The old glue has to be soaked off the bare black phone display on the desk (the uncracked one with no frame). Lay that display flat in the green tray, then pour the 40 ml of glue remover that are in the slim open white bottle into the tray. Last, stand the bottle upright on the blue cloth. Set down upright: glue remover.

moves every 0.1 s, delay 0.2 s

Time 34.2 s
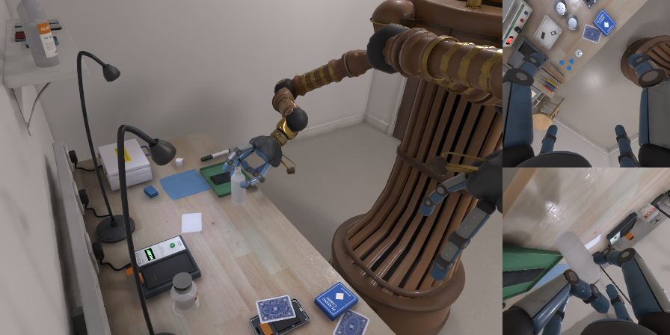C534 R493675494431556454450417474021t500534622i532500677m500575679r470500676e545653629 L601611357500600500451500587195t500610679i610500679m500390679r390500679e585557458

R493490511480517489500
R491498512479518489500
R492504512479519489500e531539490
R492507511479519489500e532537487
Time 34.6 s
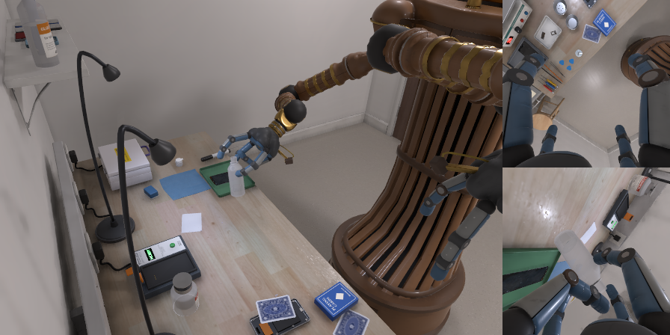C534 R490669498429555455436423507021t500534622i532500677m500575679r470500676e554665627 L602611357500600500451500587195t500610679i610500679m500390679r390500679e585557458

R492507512478519489500e533536485
R492507512478519489500e533534483
R492508512479519488500
R492508512479518488500
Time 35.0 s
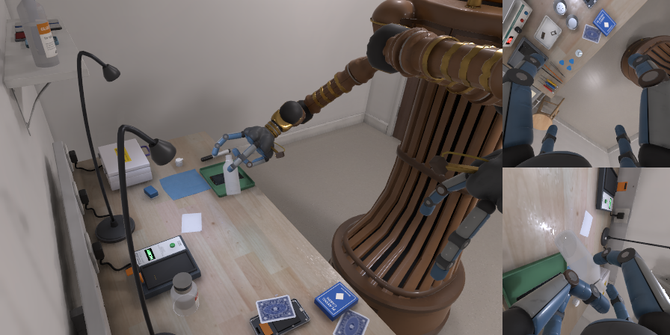C534 R486672504427554458432445548021t500534622i532500677m500575679r470500676e568681622 L601611357500600500451500587195t500610679i610500679m500390679r390500679e585557458

R492507511479518489500e529524478
R493506510482517491500e522518480
R494505509485514492500
R496504507489510494500
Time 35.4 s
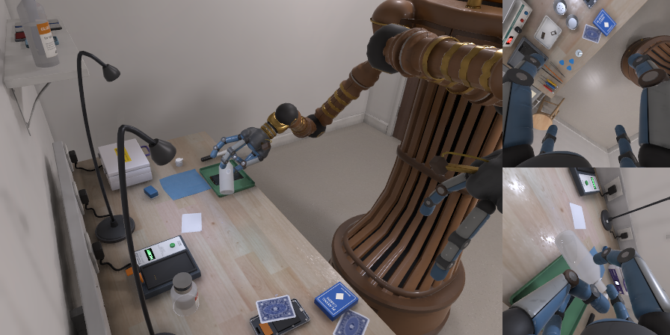C534 R482676509426554461442477578021t500534622i532500677m500575679r470500676e581691613 L602611357500600500451500587195t500610679i610500679m500390679r390500679e585557458

R498502504493506497500
R500500502497503499500
hold
hold
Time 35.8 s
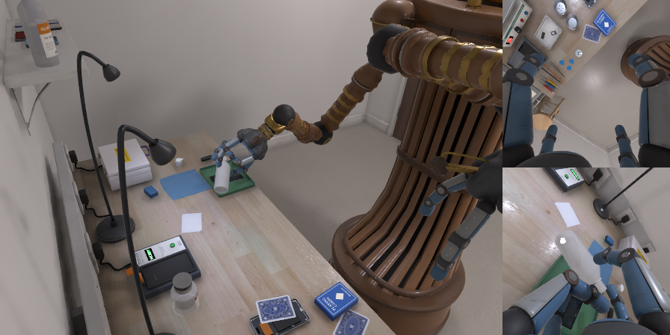C534 R480678511425555463452494588021t500534622i532500677m500575679r470500676e585695609 L602611357500600500451500587195t500610679i610500679m500390679r390500679e585557458

hold
R500501499496503499500
R499504499492506497500
R498506499489508495500e510506489
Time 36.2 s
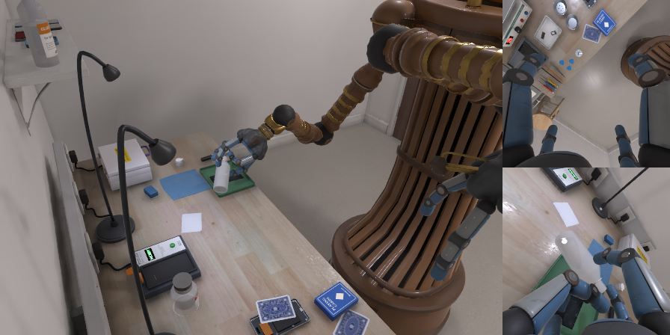C534 R480677511425555463453495588021t500534622i532500677m500575679r470500676e586695608 L602611357500600500451500587195t500610679i610500679m500390679r390500679e585557458

R497507499487509495500e511507488
R497508499486509494500e513508486
R497508500486510494500e514507486
R498505500488508496500e512506488
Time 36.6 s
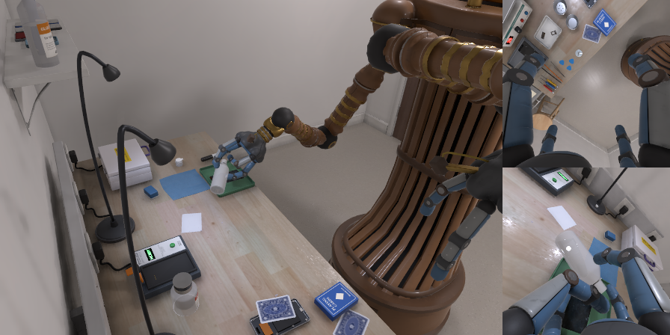C534 R479681511425554463464514592021t500534622i532500677m500575679r470500676e591699602 L602611357500600500451500587195t500610679i610500679m500390679r390500679e585557458

R499503500490506498500e511505491
R500501500492505499500
R500499501494504499500
R500499501495503500500
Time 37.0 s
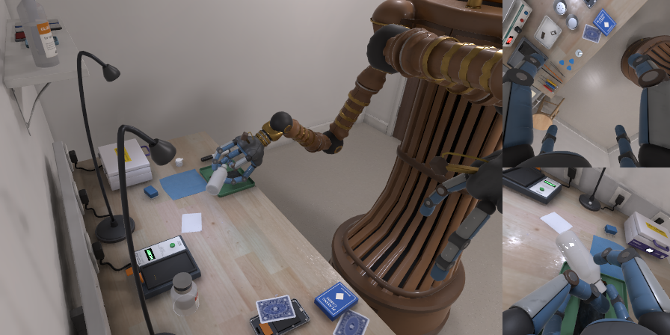C534 R477683511424552462476532592021t500534622i532500677m500575679r470500676e597701598 L602611357500600500451500587195t500610679i610500679m500390679r390500679e585557458

R500499501495502500500
R500499501496502500500
R500499501496503500500
R500499500495503500500
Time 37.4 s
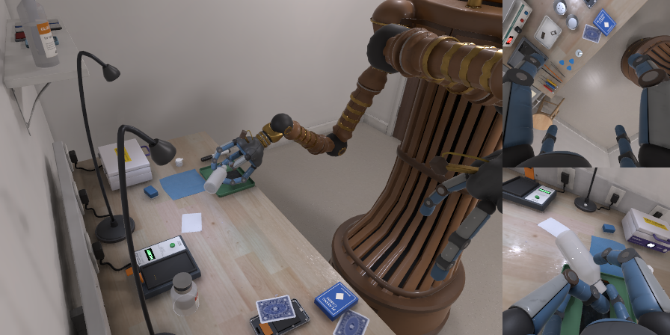C534 R477683511423550461480539590021t500534622i532500677m500575679r470500676e600702596 L602611357500600500451500587195t500610679i610500679m500390679r390500679e585557458

R500498500495502500500
R500498501496502500500
R500499502496502500500
R501499501495502500500
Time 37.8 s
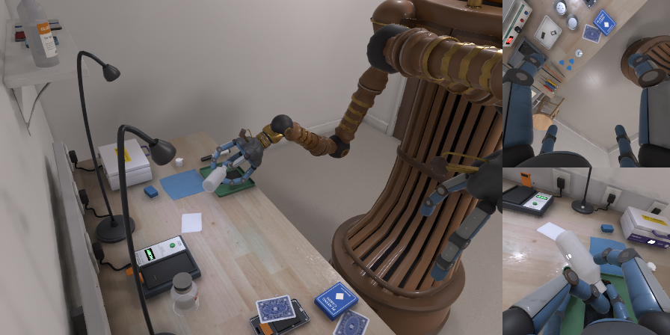C534 R476683511421548461484545588021t500534622i532500677m500575679r470500676e602703594 L602611357500600500451500587195t500610679i610500679m500390679r390500679e585557458

R501498501495502501500
R501497501495502502500
R501498501495502502500
R501498501495502503500
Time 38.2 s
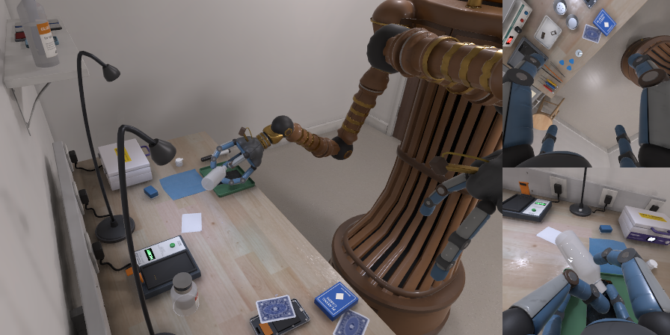C534 R476682511420544460486551585021t500534622i532500677m500575679r470500676e607704591 L602611357500600500451500587195t500610679i610500679m500390679r390500679e585557458

R501498501495501503500
R501497502495501503500
R501497502495502504500
R501497501495502504500
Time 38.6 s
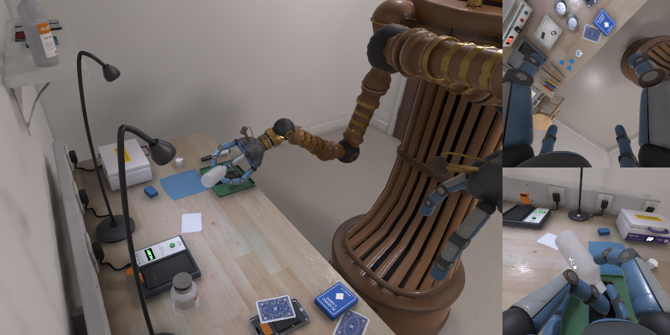C534 R476681511418538458486557581021t500534622i532500677m500575679r470500676e614705586 L602611357500600500451500587195t500610679i610500679m500390679r390500679e585557458

R501497501495501504500
R501497502494501504500
R502497502493501504500
R502495503492501504500
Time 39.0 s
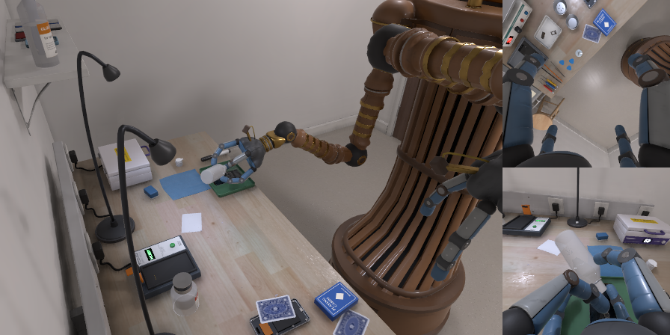C534 R476680512415531457484562577021t500534622i532500677m500575679r470500676e621706579 L602611357500600500451500587195t500610679i610500679m500390679r390500679e585557458

R502494503491502505500
R502495503490502505500
R502495503490501504500e515498484
R502494503490501504500
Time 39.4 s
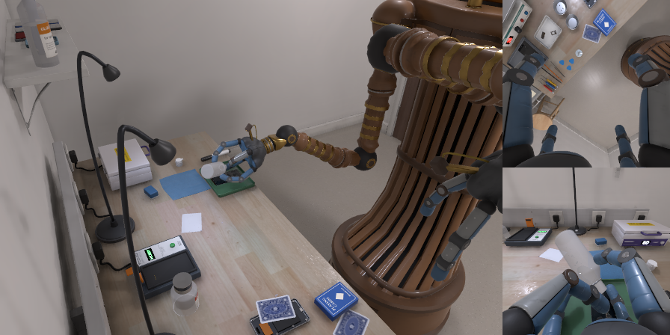C534 R476678513412520456481570569021t500534622i532500677m500575679r470500676e630706572 L602611357500600500451500587195t500610679i610500679m500390679r390500679e585557458

R501494504490502505500
R502495502491501504500
R501496503493501503500
R501497502496501502500
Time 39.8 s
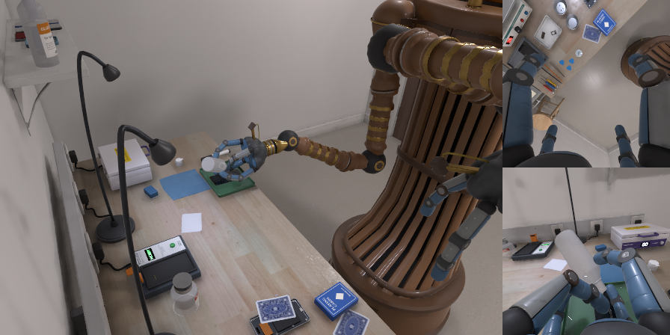C534 R476675514411508456478578558021t500534622i532500677m500575679r470500676e635705567 L602611356500600500451500587195t500610679i610500679m500390679r390500679e585557458

hold
R501499501
hold
hold
